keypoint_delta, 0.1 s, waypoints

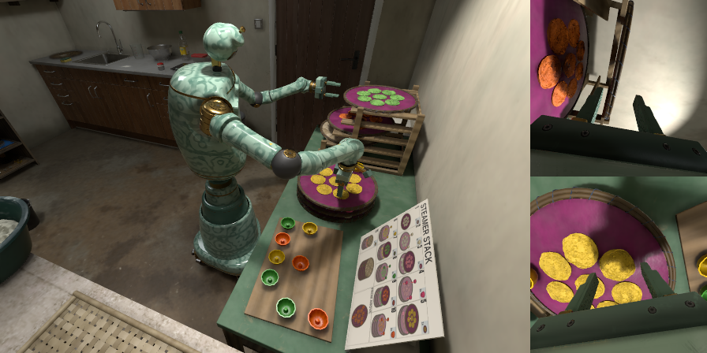R 301 712 804, 4 99 11, -49 12 -86, 70. L 380 510 1386, 87 0 -49, -1 -100 -1, 51. Base. Camera 837, -2 62 78, 100 4 0

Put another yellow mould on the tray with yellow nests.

R432510429502501498490499506 L499500501500500498500500498 B500500500
